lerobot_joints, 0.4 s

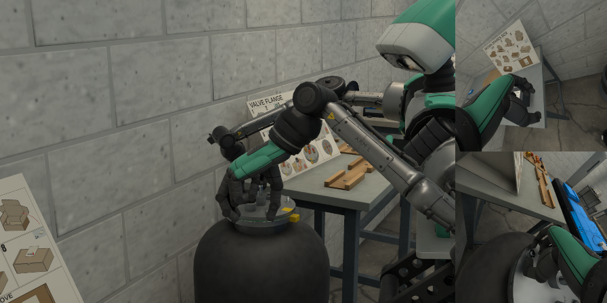R joints 100 25 -114 64 -85 108 -13, 535 -245 25, 1 0 -100, -65 -76 0, 13, tips 16 27 108, 17 65 108, 6 45 64, -10 42 57, -22 41 52. L joints 135 114 -96 137 81 -90 31, 340 399 231, -1 -1 -100, -99 -17 1, 44, tips 15 -17 125, 24 -76 125, 6 -77 125, -10 -40 66, -22 -39 60. Torso joints 252. Base. Camera 90 1215 567, 33 -91 -26, -94 -33 -3
{"right_j1.pos": 100.1, "right_j2.pos": 24.6, "right_j3.pos": -113.7, "right_j4.pos": 63.6, "right_j5.pos": -85.2, "right_j6.pos": 107.6, "right_j7.pos": -12.8, "right_grip.pos": 13, "right_thumb_x.pos": 15.7, "right_thumb_y.pos": 27.1, "right_thumb_z.pos": 107.5, "right_index_x.pos": 17.4, "right_index_y.pos": 64.9, "right_index_z.pos": 108.4, "right_middle_x.pos": 6.4, "right_middle_y.pos": 44.6, "right_middle_z.pos": 63.7, "right_ring_x.pos": -10.2, "right_ring_y.pos": 42.3, "right_ring_z.pos": 56.8, "right_little_x.pos": -21.9, "right_little_y.pos": 41.2, "right_little_z.pos": 51.7, "left_j1.pos": 135.3, "left_j2.pos": 113.9, "left_j3.pos": -96.3, "left_j4.pos": 137.0, "left_j5.pos": 81.3, "left_j6.pos": -90.0, "left_j7.pos": 31.4, "left_grip.pos": 46, "left_thumb_x.pos": 15.1, "left_thumb_y.pos": -17.2, "left_thumb_z.pos": 124.5, "left_index_x.pos": 23.8, "left_index_y.pos": -76.1, "left_index_z.pos": 125.4, "left_middle_x.pos": 6.4, "left_middle_y.pos": -76.7, "left_middle_z.pos": 125.4, "left_ring_x.pos": -9.6, "left_ring_y.pos": -40.4, "left_ring_z.pos": 66.4, "left_little_x.pos": -21.7, "left_little_y.pos": -39.5, "left_little_z.pos": 59.6, "t1.pos": 252.0, "forward.pos": 0.0, "left.pos": 0.0, "turn_left.pos": 0.0}

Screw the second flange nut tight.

{"right_j1.pos": 108.2, "right_j2.pos": 32.9, "right_j3.pos": -120.8, "right_j4.pos": 88.6, "right_j5.pos": -102.8, "right_j6.pos": 94.7, "right_j7.pos": -37.8, "right_grip.pos": 15, "right_thumb_x.pos": 16.8, "right_thumb_y.pos": 26.8, "right_thumb_z.pos": 106.8, "right_index_x.pos": 16.8, "right_index_y.pos": 67.6, "right_index_z.pos": 108.0, "right_middle_x.pos": 6.4, "right_middle_y.pos": 43.7, "right_middle_z.pos": 73.6, "right_ring_x.pos": -10.2, "right_ring_y.pos": 39.5, "right_ring_z.pos": 63.5, "right_little_x.pos": -21.4, "right_little_y.pos": 39.7, "right_little_z.pos": 58.0, "left_j1.pos": 135.3, "left_j2.pos": 113.9, "left_j3.pos": -96.2, "left_j4.pos": 137.1, "left_j5.pos": 81.3, "left_j6.pos": -90.1, "left_j7.pos": 31.5, "left_grip.pos": 46, "left_thumb_x.pos": 15.1, "left_thumb_y.pos": -17.3, "left_thumb_z.pos": 124.5, "left_index_x.pos": 23.8, "left_index_y.pos": -76.1, "left_index_z.pos": 125.4, "left_middle_x.pos": 6.4, "left_middle_y.pos": -76.7, "left_middle_z.pos": 125.4, "left_ring_x.pos": -9.6, "left_ring_y.pos": -40.4, "left_ring_z.pos": 66.5, "left_little_x.pos": -21.3, "left_little_y.pos": -39.5, "left_little_z.pos": 58.9, "t1.pos": 251.8, "forward.pos": -0.2, "left.pos": 0.2, "turn_left.pos": 0.0}
